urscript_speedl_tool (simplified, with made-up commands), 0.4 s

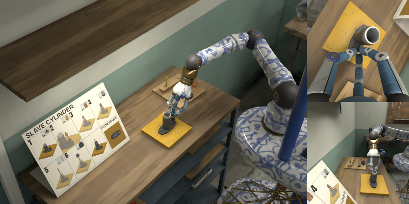R 95 1295 1366, -34 87 -37, -79 -5 61, 7, tips 0 -11 147, 11 6 147, -7 8 147. Camera 1381, 0 67 74, 100 0 0

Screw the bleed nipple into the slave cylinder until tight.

speedl(in_tool([0.001, 0.002, 0.001, -0.01, 0.00, 2.09]), a=5)
rq_move(255)
set_thumb([0.000, 0.001, -0.003])
set_index([-0.017, -0.010, -0.005])
set_middle([0.004, -0.002, -0.007])
